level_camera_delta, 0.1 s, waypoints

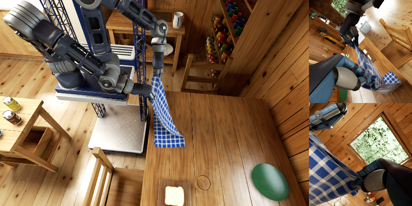R 2 604 473, 47 88 -2, 87 -47 -14, 0, tips 12 31 105, 19 43 106, 3 42 107, -11 39 103. L 21 593 625, 0 100 0, -4 0 100, 0, tips 16 -31 104, 19 -43 106, 4 -42 106, -10 -39 103. Camera 1116, 2 81 59, 100 -2 0

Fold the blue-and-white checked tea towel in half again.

R487446502499498502501t508543471i495473484m502484490r500499500 L486450504500495500500t503459473i496528483m500514491r500499500
